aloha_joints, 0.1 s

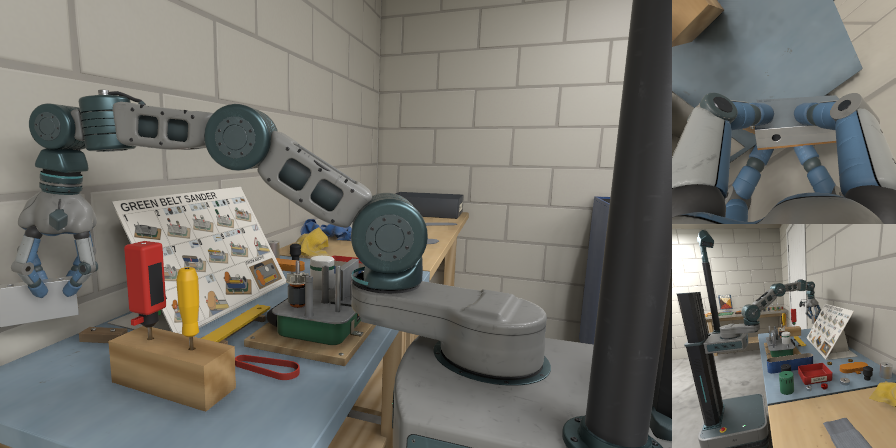R joints 11 -28 50 44 3 76 8, 755 126 144, 16 4 -99, 98 10 16, 38, tips 0 -28 156, 28 0 156, 0 29 157, -29 0 157. Torso joints 575. Base. Camera 61 627 370, 35 -92 -17, -94 -35 1
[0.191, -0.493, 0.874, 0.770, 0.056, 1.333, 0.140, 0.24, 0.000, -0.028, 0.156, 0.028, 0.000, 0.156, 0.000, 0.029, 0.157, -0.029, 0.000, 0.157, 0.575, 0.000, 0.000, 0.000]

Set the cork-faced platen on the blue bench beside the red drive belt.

[0.177, -0.468, 0.827, 0.758, 0.079, 1.400, 0.105, 0.15, 0.000, -0.007, 0.146, -0.005, 0.000, 0.137, 0.000, -0.005, 0.137, 0.005, 0.000, 0.138, 0.575, 0.000, 0.000, 0.000]
